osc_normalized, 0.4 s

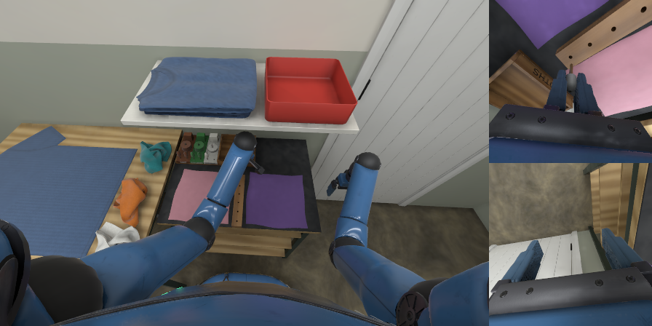R 516 -397 23, 0 0 -100, 0 100 0, 94. L 572 54 83, 15 14 -98, -68 74 0, 17. Head 3 54. Camera 103 3 794, 58 3 -81, 5 -100 0

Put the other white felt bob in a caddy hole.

[0.000, 0.000, 0.000, 0.000, 0.000, 0.000, -1.00, 0.090, 0.261, -0.001, -0.003, 0.000, 0.316, 0.74, 0.000, 0.000]
